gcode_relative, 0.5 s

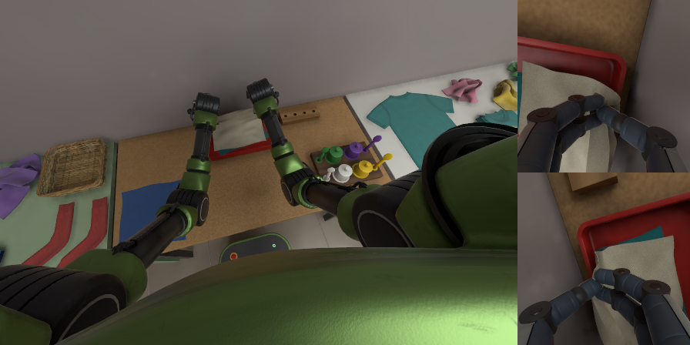R 705 -168 112, 19 -3 -98, -97 16 -20, 0, tips 0 -11 141, 12 -1 141, -12 -4 144. L 715 42 94, 21 1 -98, 98 7 21, 0, tips 0 2 140, 12 -8 143, -12 -7 144. Base. Camera 94 -15 795, 40 -10 -91, -25 -97 0

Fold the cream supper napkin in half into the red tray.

T1 G91 G1 X-27.3 Y0.2 Z-17.0 A1.0 B5.1 C-0.1 S0.0
T2 G91 G1 X-15.7 Y0.8 Z-18.7 A-0.3 B4.8 C0.0 S0.0
